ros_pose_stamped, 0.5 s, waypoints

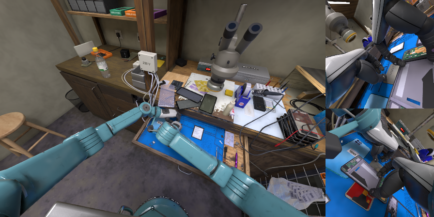R 495 -8 24, 1 0 -100, 91 -41 0, 51, tips 16 14 124, 20 71 125, 4 88 126. L 587 -15 24, 13 -41 -90, -29 85 -43, 11, tips 15 -34 124, 21 -60 125, 4 -60 125. Base. Camera 192 11 585, 66 9 -75, 14 -99 0
right_pose: {position: {x: 0.4948, y: -0.0080, z: 0.0236}, orientation: {x: 0.841, y: 0.542, z: 0.003, w: 0.001}}
right_gripper: {position: 0.0506}
right_thumb: {thumb_x: 0.0162, thumb_y: 0.0140, thumb_z: 0.1243}
right_index: {index_x: 0.0204, index_y: 0.0714, index_z: 0.1247}
right_middle: {middle_x: 0.0037, middle_y: 0.0878, middle_z: 0.1256}
left_pose: {position: {x: 0.5866, y: -0.0150, z: 0.0245}, orientation: {x: -0.157, y: 0.962, z: -0.219, w: 0.034}}
left_gripper: {position: 0.0109}
left_thumb: {thumb_x: 0.0152, thumb_y: -0.0342, thumb_z: 0.1242}
left_index: {index_x: 0.0207, index_y: -0.0602, index_z: 0.1249}
left_middle: {middle_x: 0.0043, middle_y: -0.0600, middle_z: 0.1250}
base: {forward: 0.0000, left: 0.0000, turn_left: 0.000}

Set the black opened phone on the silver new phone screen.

right_pose: {position: {x: 0.4982, y: -0.0089, z: 0.0226}, orientation: {x: 0.841, y: 0.542, z: 0.003, w: 0.005}}
right_gripper: {position: 0.0360}
right_thumb: {thumb_x: 0.0159, thumb_y: 0.0238, thumb_z: 0.1232}
right_index: {index_x: 0.0203, index_y: 0.0712, index_z: 0.1246}
right_middle: {middle_x: 0.0040, middle_y: 0.0782, middle_z: 0.1243}
left_pose: {position: {x: 0.5855, y: -0.0126, z: 0.0118}, orientation: {x: -0.156, y: 0.963, z: -0.215, w: 0.034}}
left_gripper: {position: 0.0297}
left_thumb: {thumb_x: 0.0113, thumb_y: -0.0156, thumb_z: 0.1261}
left_index: {index_x: 0.0207, index_y: -0.0604, index_z: 0.1250}
left_middle: {middle_x: 0.0043, middle_y: -0.0602, middle_z: 0.1251}
base: {forward: 0.0000, left: -0.0001, turn_left: 0.000}
